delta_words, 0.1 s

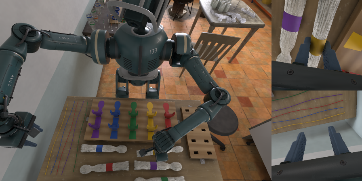R -382 549 146, 0 100 1, -2 1 -100, 46. L 124 738 127, 1 100 0, -10 0 99, 25. Base. Camera 771, 2 83 56, 100 -2 0

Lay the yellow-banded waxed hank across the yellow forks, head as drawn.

R right 0 L left 1 up 29 away 3 ccw 10 close 25 B500500500
